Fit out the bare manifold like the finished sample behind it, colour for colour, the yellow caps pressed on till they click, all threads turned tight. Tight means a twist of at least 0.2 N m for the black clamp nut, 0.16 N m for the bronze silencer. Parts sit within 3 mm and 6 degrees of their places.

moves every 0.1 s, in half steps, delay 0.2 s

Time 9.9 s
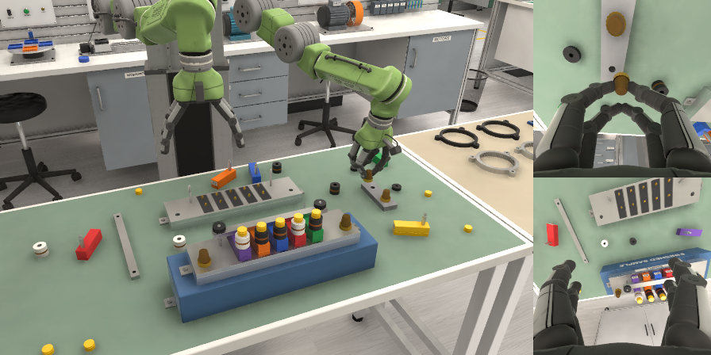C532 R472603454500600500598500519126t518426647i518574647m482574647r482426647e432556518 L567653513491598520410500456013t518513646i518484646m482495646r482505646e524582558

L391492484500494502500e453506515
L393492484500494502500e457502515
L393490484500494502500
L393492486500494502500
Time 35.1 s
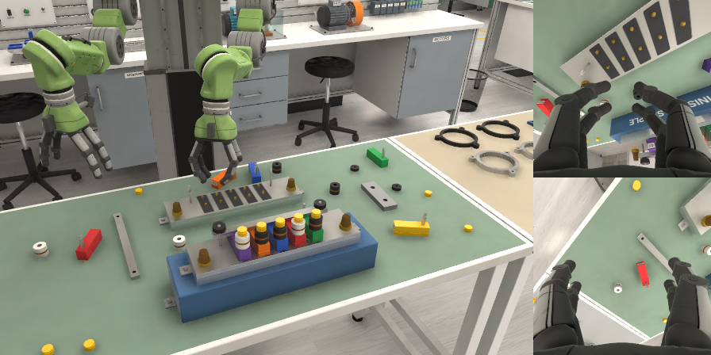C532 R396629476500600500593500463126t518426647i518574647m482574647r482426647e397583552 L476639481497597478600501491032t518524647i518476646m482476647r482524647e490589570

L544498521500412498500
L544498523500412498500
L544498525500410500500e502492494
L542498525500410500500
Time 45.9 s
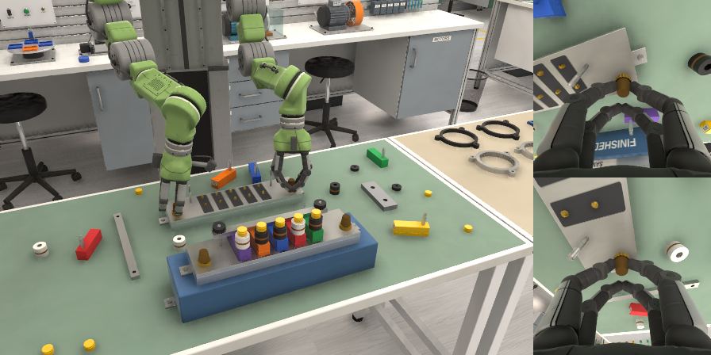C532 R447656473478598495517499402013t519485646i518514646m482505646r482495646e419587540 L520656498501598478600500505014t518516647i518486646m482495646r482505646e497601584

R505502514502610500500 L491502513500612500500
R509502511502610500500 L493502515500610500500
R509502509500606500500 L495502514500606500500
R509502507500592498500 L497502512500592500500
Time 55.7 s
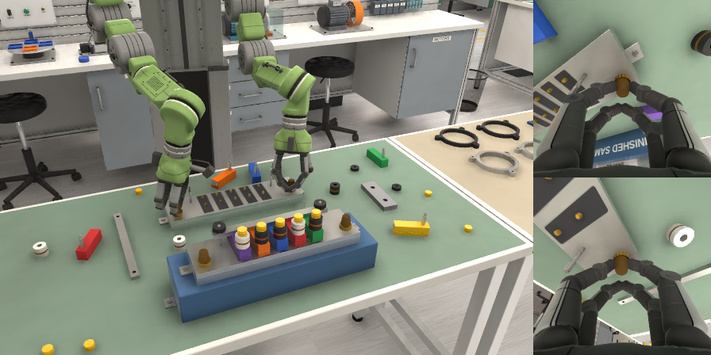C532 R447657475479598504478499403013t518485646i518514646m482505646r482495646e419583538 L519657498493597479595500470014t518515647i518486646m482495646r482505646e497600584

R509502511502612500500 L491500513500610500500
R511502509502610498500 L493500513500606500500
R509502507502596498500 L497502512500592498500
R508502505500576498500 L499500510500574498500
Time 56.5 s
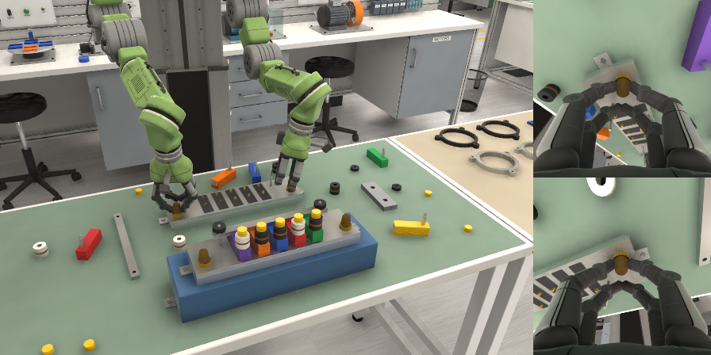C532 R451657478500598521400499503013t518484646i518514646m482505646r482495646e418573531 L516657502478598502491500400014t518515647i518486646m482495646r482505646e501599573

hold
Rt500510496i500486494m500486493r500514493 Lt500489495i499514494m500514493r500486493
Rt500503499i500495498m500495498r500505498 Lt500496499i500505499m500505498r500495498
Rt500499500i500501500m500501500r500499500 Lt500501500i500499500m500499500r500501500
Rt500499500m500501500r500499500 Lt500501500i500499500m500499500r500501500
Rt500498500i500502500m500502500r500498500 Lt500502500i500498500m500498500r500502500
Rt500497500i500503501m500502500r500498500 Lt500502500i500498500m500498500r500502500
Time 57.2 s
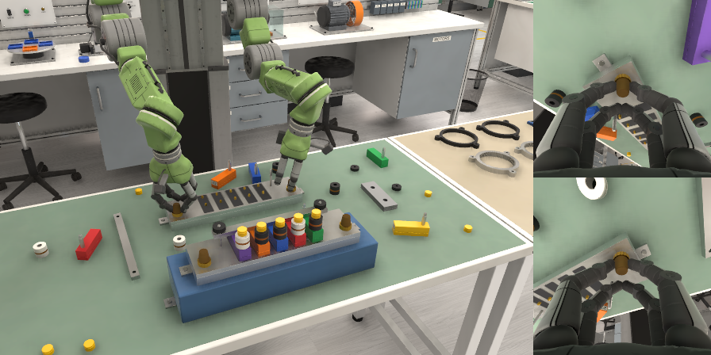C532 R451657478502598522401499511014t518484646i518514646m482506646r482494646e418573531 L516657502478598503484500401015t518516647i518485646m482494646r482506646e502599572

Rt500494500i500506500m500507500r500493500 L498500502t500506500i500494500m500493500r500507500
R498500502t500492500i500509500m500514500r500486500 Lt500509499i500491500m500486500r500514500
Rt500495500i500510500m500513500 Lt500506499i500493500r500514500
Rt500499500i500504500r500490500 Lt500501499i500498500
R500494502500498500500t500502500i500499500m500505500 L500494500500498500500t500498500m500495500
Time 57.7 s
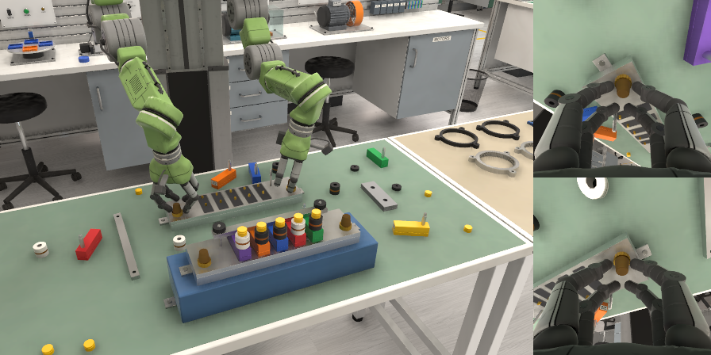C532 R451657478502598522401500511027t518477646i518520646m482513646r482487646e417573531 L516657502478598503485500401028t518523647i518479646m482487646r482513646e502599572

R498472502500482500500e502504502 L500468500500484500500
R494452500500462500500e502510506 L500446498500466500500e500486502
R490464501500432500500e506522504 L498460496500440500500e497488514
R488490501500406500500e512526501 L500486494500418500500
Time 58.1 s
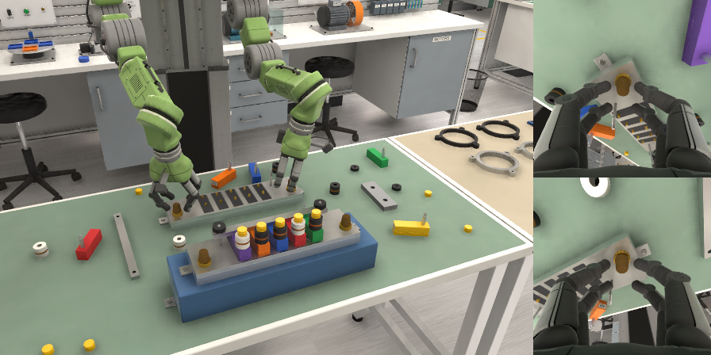C532 R451655478501598522400500505031t518477646i518524646m482522646r482477646e417573532 L517654502478598502490500401031t518524646i518477646m482477646r482523646e502598573

R488504497500394500500e512526503 L503498490500404500500e495498512
R489512493500390500500 L505502490500396502500
R491520491500386500500 L505512492500394500500
R491524491500386500500 L508522495500396500500
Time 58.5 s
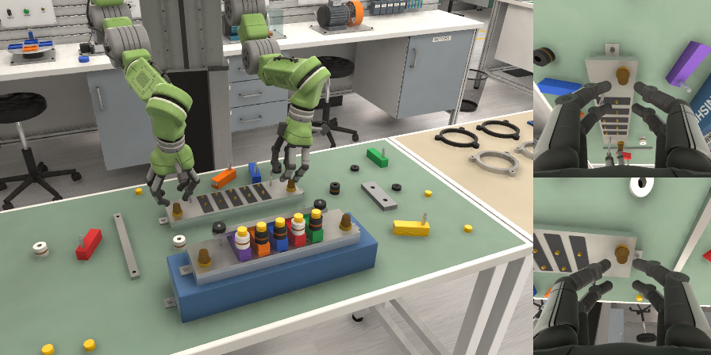C532 R448651478488598518417500444030t518477646i518523646m482523646r482477646e419578533 L517649500481598490545500411031t518523646i518477646m482477646r482523646e500597577

R493516490500386500500 L508526497498396500500
R497508490500388500500 L510522499498396500500
R501508490498386500500 L510512501500394500500
R503512490500386500500 L510506503500394500500
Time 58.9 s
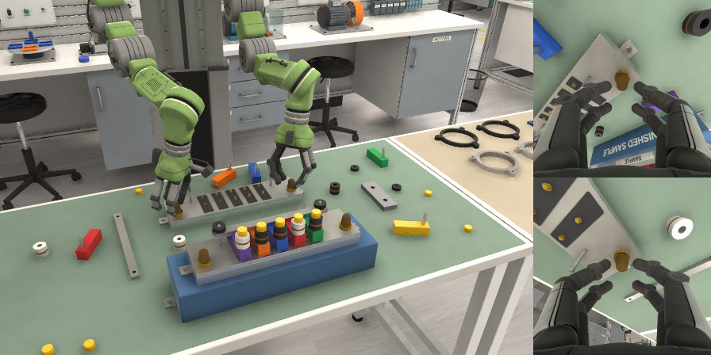C532 R447655475478598503487500401030t518477646i518523646m482523646r482477646e419586538 L519654498493598479595501470031t518523646i518477646m482477646r482523646e497598583

R505508490500388500500 L508508503500396500500
R507504491500390500500 L509512507500396500500
R508500495500402500500 L509506509500396500500
R506500498500418500500 L507502512500400500500
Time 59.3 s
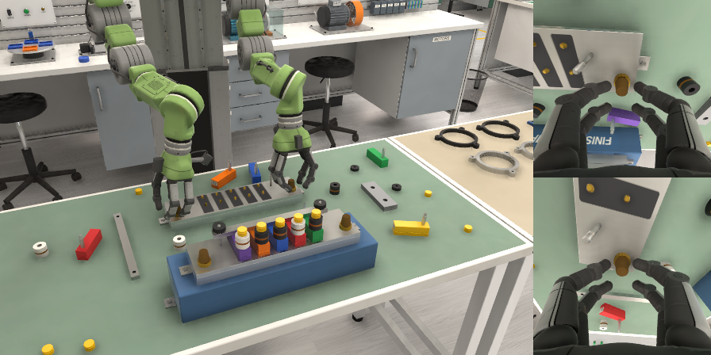C532 R448657471484598486567500425030t518477646i518523646m482523646r482477646e416593545 L522656498510598481588501547031t518523646i518477646m482477646r482523646e496597585

R504502498500440500500 L503498510500412500500
R504506500500460500500 L501500508500428500500
R502506502500480500500 L500502506500448500500
L500506506500466500500
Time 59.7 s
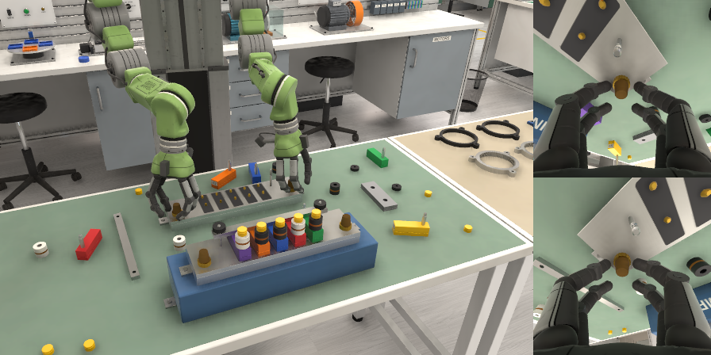C532 R450657470495598479598500478030t518477646i518523646m482523646r482477646e412596549 L524657501520598492534500594031t518523646i518477646m482477646r482523646e496594581

Ri500500501 L500502504500482500500
Ri500501501
L498500502
L498500502
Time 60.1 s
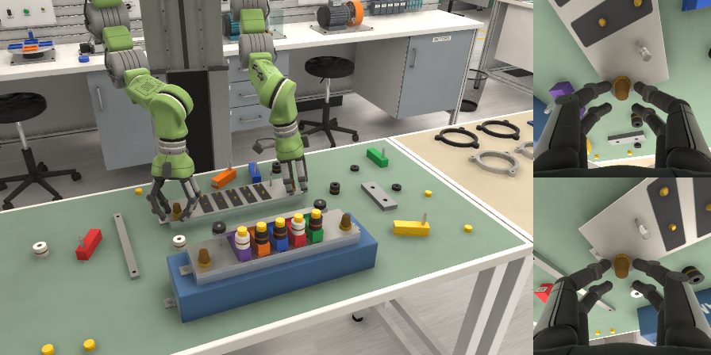C532 R450658470497598478599500487029t518477646i518522646m482523646r482477646e412597549 L525658501522598499506500600031t518523646i518477646m482477646r482523646e497593578

hold
hold
Rt500504500i500496500m500496500r500504500 Lt500496500i500504500m500504500r500496500
hold
Rt500504500i500495500 Lt500496500i500504500r500496500
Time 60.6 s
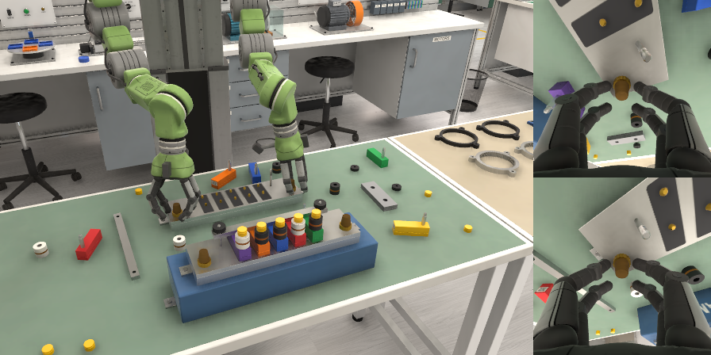C532 R450658470497598479599500486029t518477646i518522646m482523646r482477646e412597549 L524658502522598499506500600031t518523646i518477646m482477646r482523646e497593578

Rt500504500i500495500m500496500r500504500 Lt500496500i500504500m500504500r500496500
Rt500499500m500496500r500504500 Lt500496500i500499500m500504500r500496500
Ri500501500 Lt500498500i500499500m500504500r500496500
Ri500501500m500496501r500504501 Lt500501500m500504500r500496500
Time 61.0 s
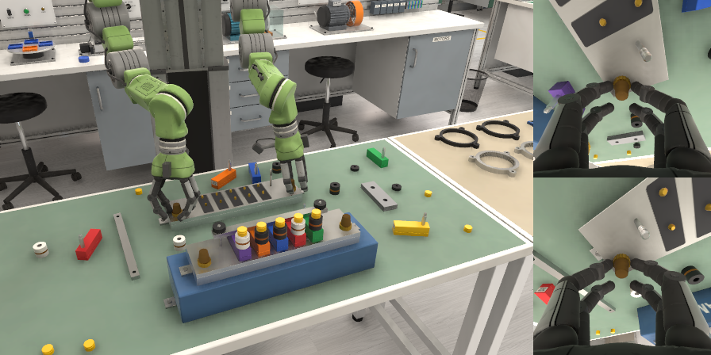C532 R450658470497598479599500486023t518481647i518520647m482519646r482481646e412597549 L525658502522598499506500600023t518519646i518480647m482481646r482519646e497593578

Rm500496501r500504501 Lm500504500r500496500
Rm500496500r500504500 Lm500504500r500496500
Rm500494499r500506499 Lm500504500r500496500
Rm500494499r500506499 Lm500504500r500496500
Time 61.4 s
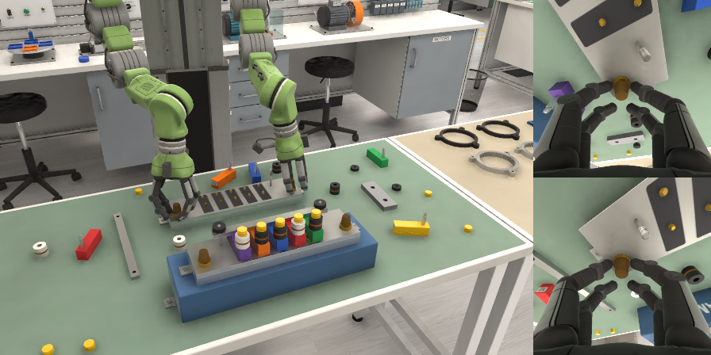C532 R450658470497598479599500486024t518479646i518520646m482515647r482485647e412597549 L525658502522598499506500600024t518519647i518479647m482485646r482514646e497593578

Rm500495500r500505500 Lm500504500r500496500
Rm500496500r500504500 Lm500504500r500496500
Rm500496500r500504500 Lm500504500r500496500
Rt500509497i500487495m500488494r500512494 Lm500504500r500495500
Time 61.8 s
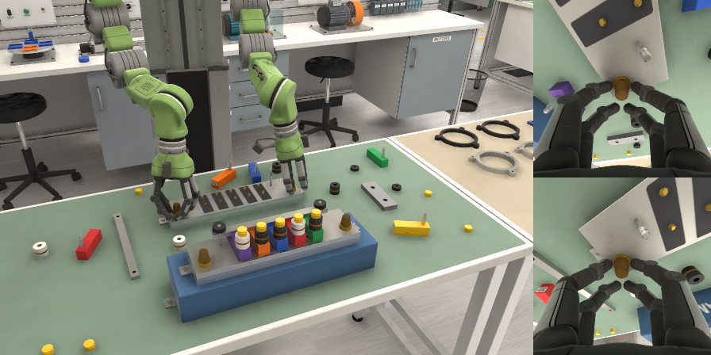C532 R450658470497598479599500486024t518479646i518520646m482509646r482491646e412597549 L525658502522598499506500600025t518519647i518479647m482490646r482510646e497593578

Rt500527487i500463480m500466476r500534476 Lt500491497i500512496m500511495r500489495
Rt500540474i500447458m500452452r500548452 Lt500473487i500538480m500534476r500466476
Rt500541470i500445451m500450446r500550446 Lt500460473i500553459m500549453r500452452
R498498502500506500500t500537476i500449460m500454456r500546456 L498498500500508500500t500457468i500555451m500551445r500450445
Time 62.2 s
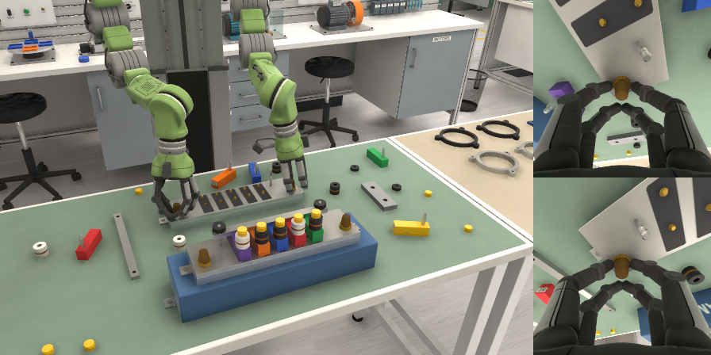C532 R450658470497598479599500486019t518482645i518518646m482505645r482495645e412597549 L525658502522598499506500600022t518518646i518480646m482493647r482506647e497593578

R496504504500520500500t500532480i500456467m500457462r500543462 L498502500500522500500t500459470i500552455m500550448r500451448
R492504505500544500500t501533480i500455467m500456461r500544461 L496504498500546500500i500552454m500550447r500451447
R490504507500568502500t501534479i500454466m500455460r500545460 L496504494502572500500
R491504509500584502500t501534478i500454464m500455458r500545458 L493504492502590500500
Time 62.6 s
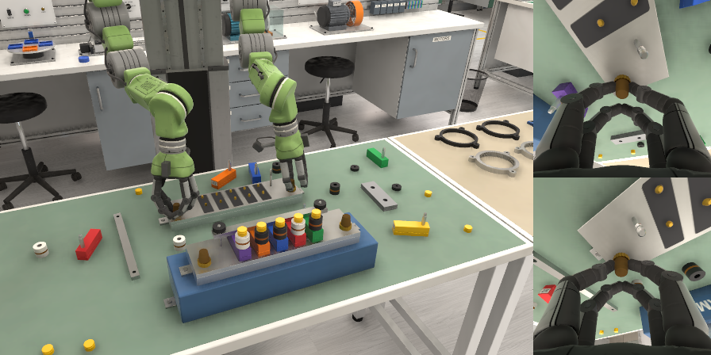C532 R450658470497598478598500483013t518485644i518514644m482504644r482496644e412596549 L525658501522598497511501599013t518514645i518485644m482495645r482504645e496593579

R491504511500592502500i500453463m500454457r500546457 L491504493502598500500
R491504513502596502500t500535477i500452462m500454456r500546456 L490504495502600498500
R493504513502598502500t500536476i500452461m500453455r500547455 L488504497500600498500
R495504514502596500500t500536475i500451459m500453453r500547453 L486504499500600498500
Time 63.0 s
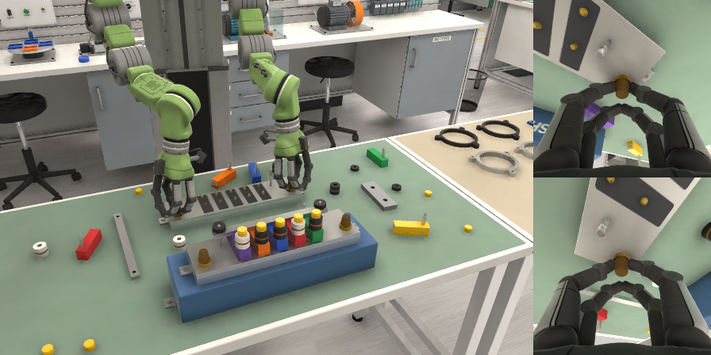C532 R448658471485598484571499429013t519485644i518514644m482504644r482496644e415593546 L524658499515598484568501573013t518514644i518485644m482495645r482504644e496596583

R497504514500596500500 L486504501502600498500
R499504514502590502500t500537474i500450457m500452451r500548451 L486504503502594498500
R501504512502578502500t500538473i500450456m500451450r500549450 L488504505500582498500
R501504510502560500500i500449455m500451449r500549449 L490504505500564498500
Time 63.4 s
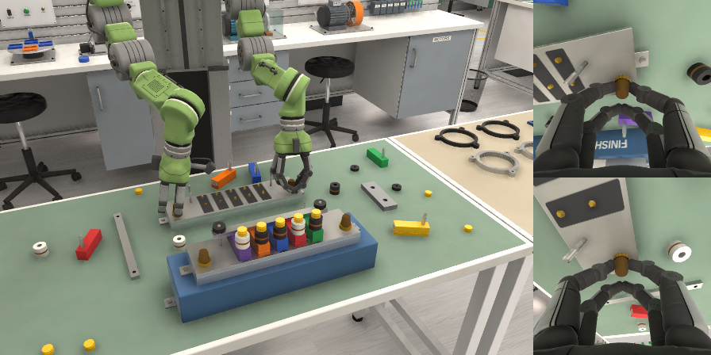C532 R447658473479598496516499401013t518485644i518514644m482504644r482496644e418588540 L521658497503597478599501517013t518514644i518486644m482495645r482504644e496597585

R501504508502540500500 L494504504500544498500
R500504506502524500500 L496504504500524498500
L498504504500510498500
L498504504
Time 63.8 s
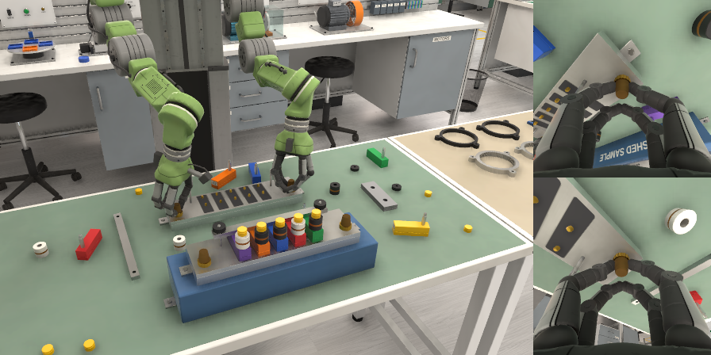C532 R447658475479598507465499406013t518485644i518514644m482504644r482496644e420584536 L519658498491597479593501463013t518514644i518485644m482495645r482504644e498598582

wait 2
Rt500522489i500468482m500469479r500531479
Rt500499500i500499500m500499500r500501500
Ri500501500m500501500r500499500
Rt500498500i500502500m500501500
Rt500498500i500502500m500501499r500499499
Rt500497500i500503501m500501499r500499499
Rt500492501i500508502m500509500r500490500
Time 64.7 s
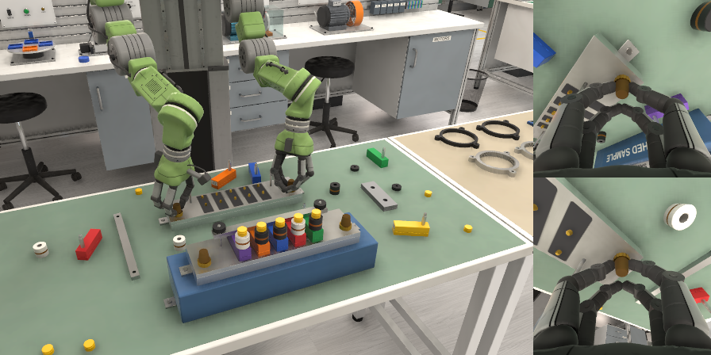C532 R447658476480598508458499409016t518483644i518515644m482507645r482493645e420583536 L519658498489597480590501456013t518514644i518485644m482495645r482504644e498598582

Rt501490502i500511503m500514501r500486501
Rt501494502i500513504m500513502r500487502
Ri500507502m500509501r500491501
Rt500500501i500500501r500495501
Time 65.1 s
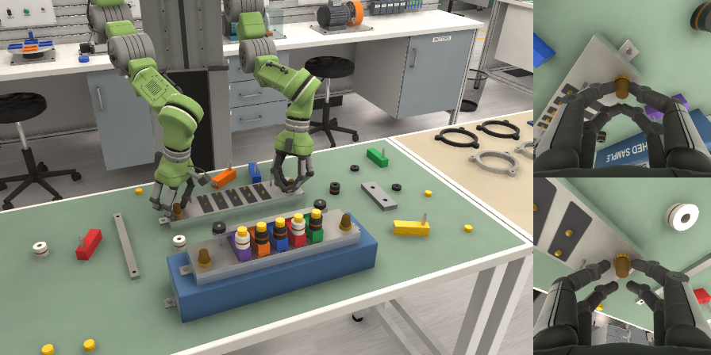C532 R447658476480598509458500409032t518475645i518523646m482516645r482484645e420583535 L519658498489597480590501456013t518514644i518485644m482495645r482504644e498598582

Rt500503500i500494499m500495499r500504499
Rt500513496i500479493m500480493r500520493
Rt500523491i500466485m500468485r500533485
Rt500499501i500504502m500507502r500494502
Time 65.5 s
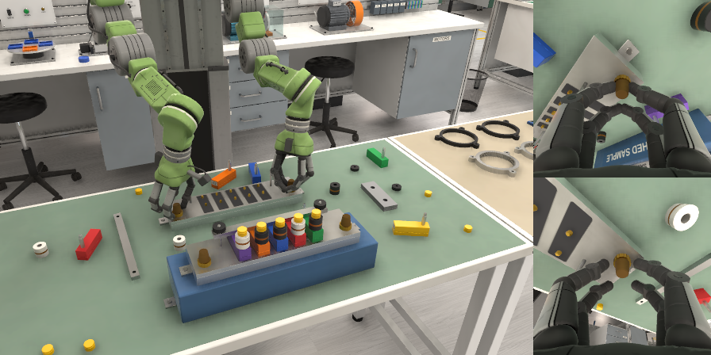C532 R447658476480598509458500409030t519476646i518522646m482520646r482480646e420583535 L519658498489597480590501456013t518514644i518485644m482495645r482504644e498598582

Ri500505502m500508506r500492506
Rm500505506r500495506
Rm500499502r500501502
Rm500495500r500505500
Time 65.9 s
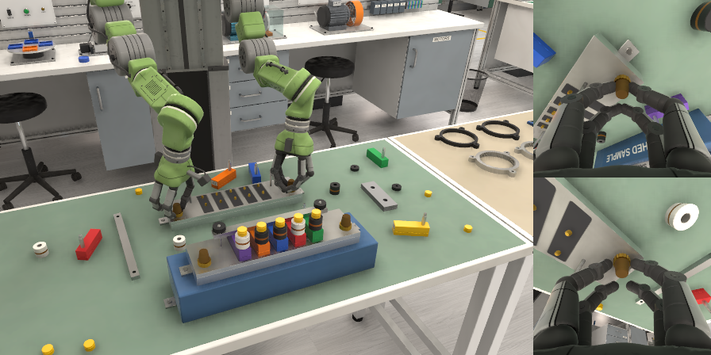C532 R447658476480598509458500409024t519479646i518520646m482513645r482487645e420583535 L519658498489597480590501456013t518514644i518485644m482495645r482504644e498598582

Rm500494499r500506499
Rm500494500
Rm500495500r500505500
Rm500495500r500504500
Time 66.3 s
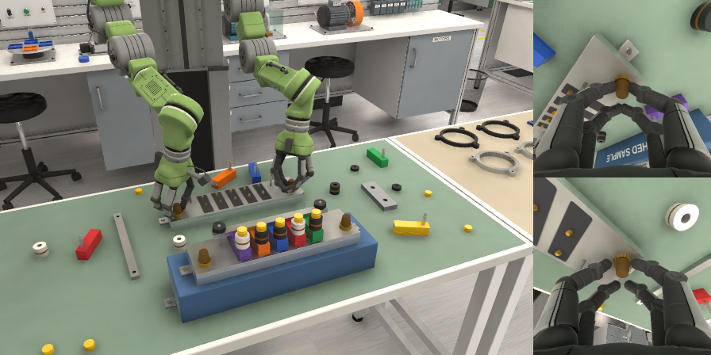C532 R447658476480598509458500409027t519478646i518521646m482510647r482490647e420583535 L519658498489597480590501456013t518514644i518485644m482495645r482504644e498598582

Rt500508498i500489497m500489495r500510496
Rt500521492i500471488m500473483r500527484
Rt500524490i500467484m500469479r500531480
hold
R500500502500504500500t500521490i500469484m500470480r500531480 L498504504500504498500
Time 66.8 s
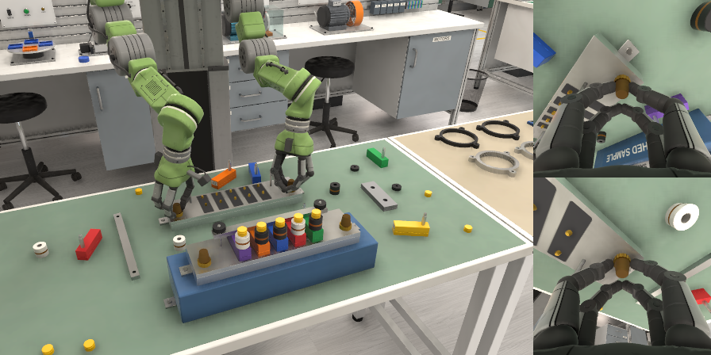C532 R447658476480598509458500409022t519481646i518519646m482506647r482494646e420583535 L519658498489597480590501456013t518514644i518485644m482495645r482504644e498598582

R500500504500512500500t500525487i500463479m500464474r500536474 L498504504500510498500
R500500504500524500500t500529484i500458473m500460468r500540468 L496504504500516498500
R500500506500534500500t500533480i500453467m500456461r500544461 L496504506500522498500
R500502506500532500500t500535477i500451462m500453455r500547455 L496504506498524498500
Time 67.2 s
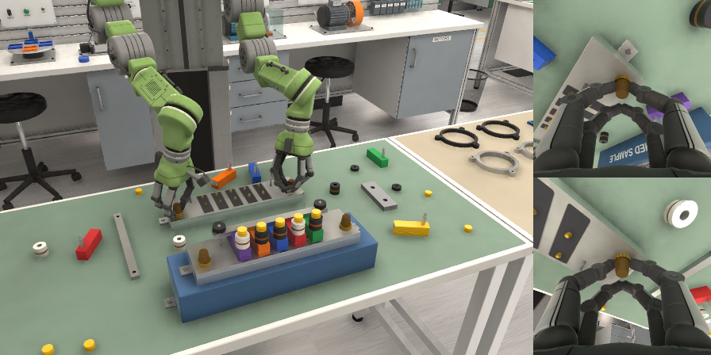C532 R447658476480598510454500411018t518484645i518517645m482505646r482495646e420583535 L518658498489597481588501453013t518514644i518485644m482495645r482504644e498598582

R500506506502522500500t500534479i500455466m500454457r500546457 L496504506498518498500
R500504504502512500500t500534478i500454465m500453456r500547456 L498504504500510498500
R498504504502506500500t500535477i500453463m500453454r500547454
Ri500452462m500452453r500548453
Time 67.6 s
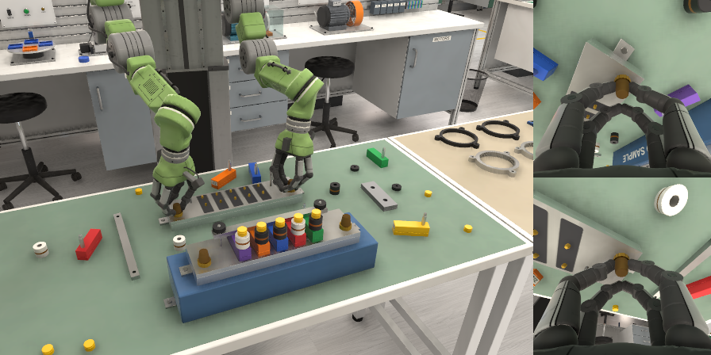C532 R448658476483598513436499423013t518485644i518514644m482504645r482495645e420581534 L518658498486597482580501440013t519514644i518485644m482495645r482504644e498598581

Rt500536476i500452461m500452452r500548452
Rt500537475i500451460m500451451r500549451
Rt500520490i500471484m500469480r500531480
Rt500499500i500499500m500499500r500501500
Ri500501500m500501500r500499500
Rt500498500i500502500m500501499
R498506504i500503500m500501499r500499499
Rt500498500i500504501m500501499r500499499
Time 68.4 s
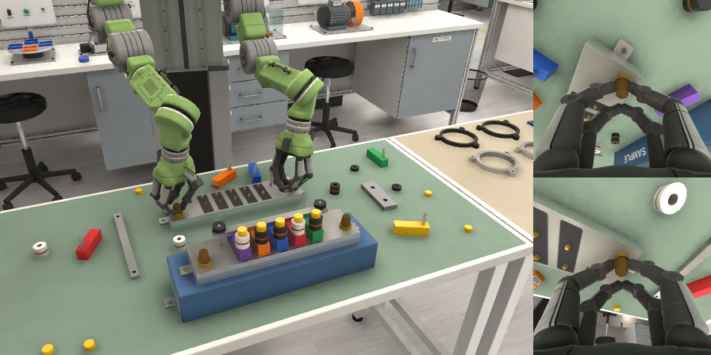C532 R448658477483598514435499424015t518483645i518515644m482507646r482493646e420581534 L518658498486597483580501440013t519514644i518485644m482495645r482504644e498598581

Rt500492501i500510502m500510500r500490500
Rt500489502i500513503m500515501r500485501 Lt500461472i500552453
Ri500514503
Rt500497501i500506502
Rt500500501i500501501m500504500
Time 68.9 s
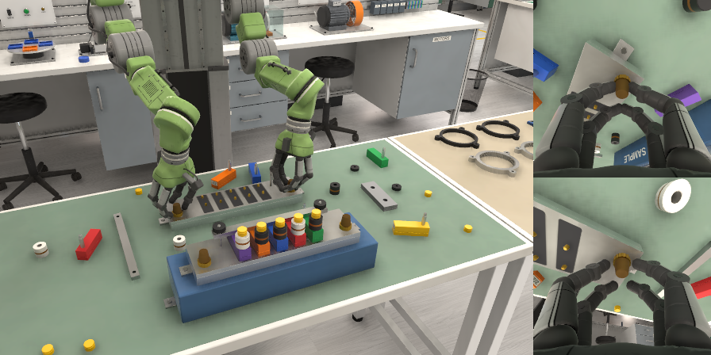C532 R447658477483598514435500424032t518475646i518523645m482517646r482483646e420581533 L518658498486597483580501440013t519514644i518485644m482495645r482504644e498598581

Rt500504499i500494499m500494498r500506498
Rt500518494i500474491m500475489r500526489
Rt500530487i500458479m500460477r500541477
Rt500527487i500462479m500463477r500537477
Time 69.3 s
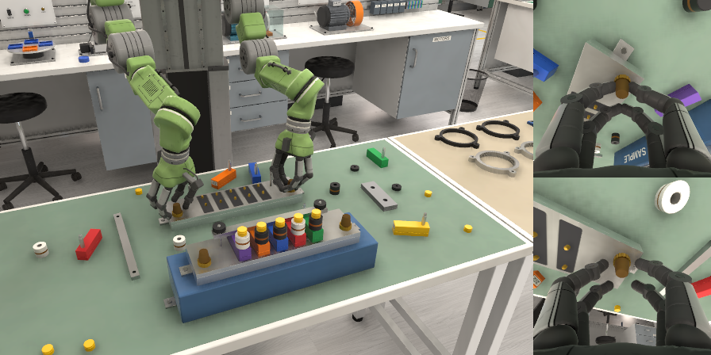C532 R447658477483598514435500424033t518475646i518524646m482519646r482481646e420581533 L518658498486597483580501440013t519514644i518485644m482495645r482504644e498598581

Rt500494503i500507503m500517506r500482506
R502502502t500491504i500512505m500518507
Rt500490504i500514505
Ri500512504r500490503
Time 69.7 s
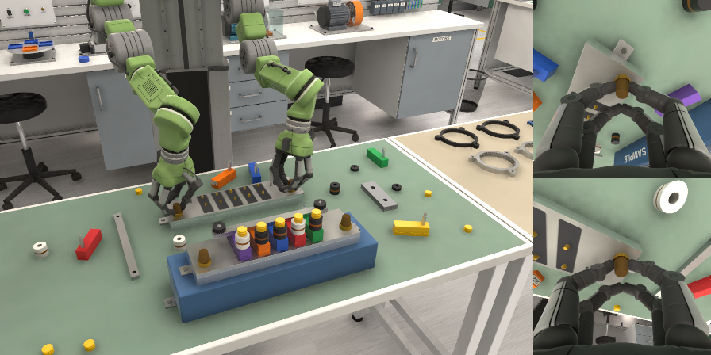C532 R447658477483598514435500424016t518482644i518514643m482508642r482492642e420581533 L518658498486597483580501440013t519514644i518485644m482495645r482504644e498598581

Rt500498501i500506502
hold
R498502502t501501500i500504501
hold
Rt501501499
Rt500507499i500495500m500495500r500505500
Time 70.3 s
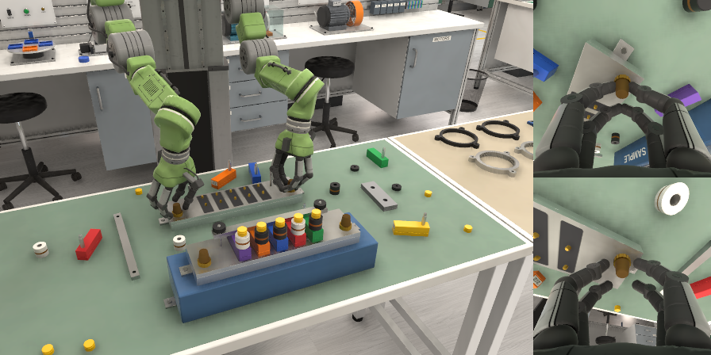C532 R448658477483598514435500424032t519476647i518524647m482523646r482477647e420581533 L518658498486597483580501440013t519514644i518485644m482495645r482504644e498598581

Ri500494500
Rm500495500r500505500
Rt499500500i500493499m500495500r500505500
Ri500494499m500495500r500505500
Ri500494500m500495500r500505500
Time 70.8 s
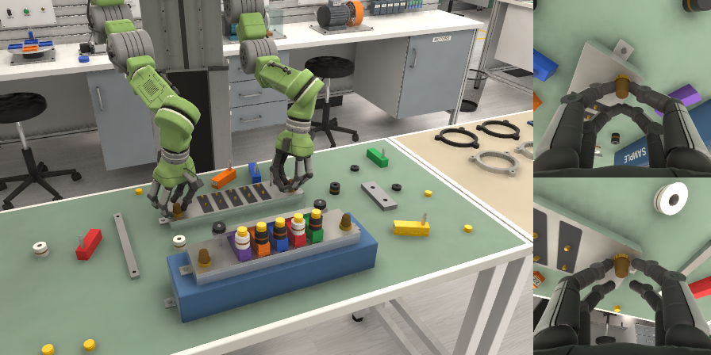C532 R448658476483598514435500424024t519481647i518521647m482519647r482481647e420581533 L518658498486597483580501440013t519514644i518485644m482495645r482504644e498598581

Ri500499500m500495500r500505500
Rm500495500r500505500
Rm500495500r500505500
Rm500495500r500505500
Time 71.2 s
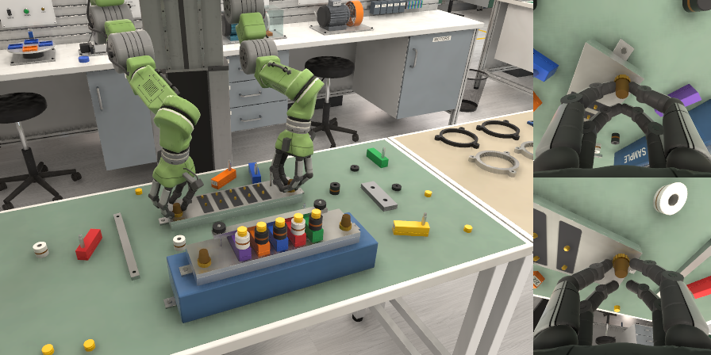C532 R448658476483598514435500424023t518480647i518518647m482513647r482487647e420581533 L518658498486597483580501440013t519514644i518485644m482495645r482504644e498598581

Rm500495500r500506500
Rm500497500r500503500
Rt501519492i500474488m500476486r500524486
Rt501535480i500453468m500457464r500543464
